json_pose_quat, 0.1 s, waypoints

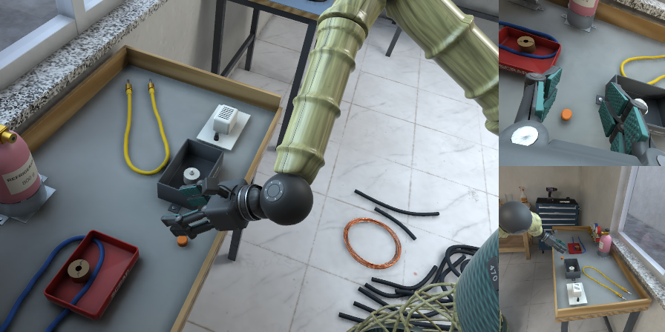R 791 -27 107, 78 -15 -61, -19 -98 1, 66. Camera 681 420 750, 0 -68 -73, -98 -15 14
{"arm": {"position": [0.791, -0.027, 0.107], "rotation": [0.044, 0.893, -0.082, 0.440], "gripper": 0.066}}

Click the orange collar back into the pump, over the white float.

{"arm": {"position": [0.789, -0.017, 0.086], "rotation": [0.043, 0.892, -0.083, 0.442]}}
